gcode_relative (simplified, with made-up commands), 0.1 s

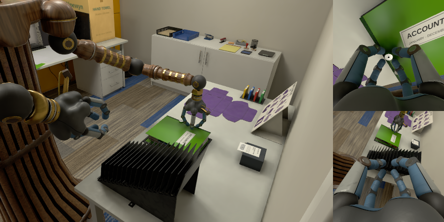R 533 -142 469, 14 78 -61, 86 -40 -31, 28, tips 0 -23 178, 24 1 179, 0 24 179, -23 0 179. L 705 529 81, 0 -1 -100, 14 -99 1, 35, tips 0 27 179, 27 0 179, 0 -27 179, -28 0 178. Base. Camera 921 -642 896, -27 81 -53, 94 35 6

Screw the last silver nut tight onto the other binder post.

T1 G91 G1 X0.0 Y0.0 Z0.0 A0.0 B0.0 C0.0 S27.6
T2 G91 G1 X-0.5 Y0.0 Z0.5 A0.1 B0.1 C10.8 S31.8
T2 M100 (thumb) 0.0 -3.4 0.7
T2 M100 (index) -2.0 0.0 -0.1
T2 M100 (middle) -0.1 2.4 -0.1
